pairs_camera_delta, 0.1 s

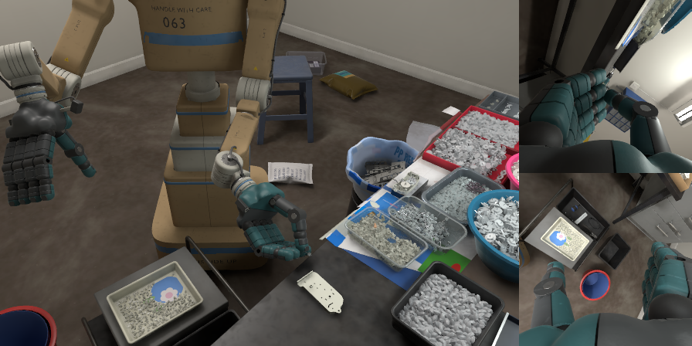R -450 13 923, 23 95 22, -25 27 -93, 156, tips 0 -96 181, 43 93 184, 14 93 184, -14 93 184, -43 93 184. L 83 164 914, 62 65 -44, 55 -76 -34, 0, tips 0 10 178, 43 -9 182, 14 -9 182, -14 -9 182, -43 -9 182. Camera 1457, 0 -78 -63

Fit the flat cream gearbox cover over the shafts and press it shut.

R: position x=+0 y=+0 z=+0 thumb thumb_x=+0 thumb_y=+0 thumb_z=+0 index index_x=+0 index_y=+0 index_z=+0 middle middle_x=+0 middle_y=+0 middle_z=+0 ring ring_x=+0 ring_y=+0 ring_z=+0 little little_x=+0 little_y=+0 little_z=+0 | L: position x=+2 y=-12 z=-11 rotation rx=-0.7 ry=-1.5 rz=-0.1 thumb thumb_x=+0 thumb_y=-2 thumb_z=-1 index index_x=+0 index_y=+1 index_z=+0 middle middle_x=+0 middle_y=+1 middle_z=+0 ring ring_x=+0 ring_y=+1 ring_z=+0 little little_x=+0 little_y=+1 little_z=+0
